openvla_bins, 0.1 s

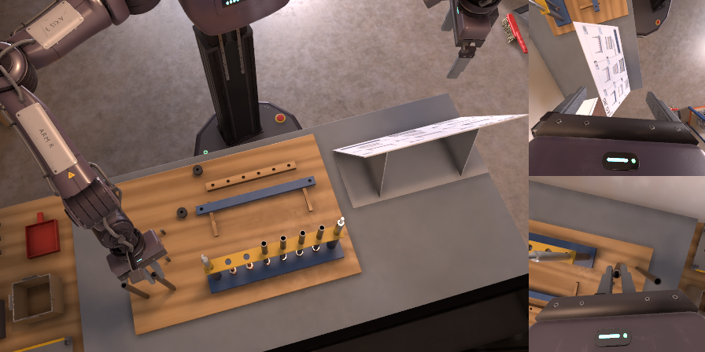R -249 228 1006, 22 63 75, -84 51 -19, 13. L 380 -260 899, 3 38 92, 6 -92 38, 110. Base. Camera 1216, -3 -39 -92

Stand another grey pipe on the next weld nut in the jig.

132 117 117 128 128 128 1 128 128 128 128 128 128 255 128 128 128
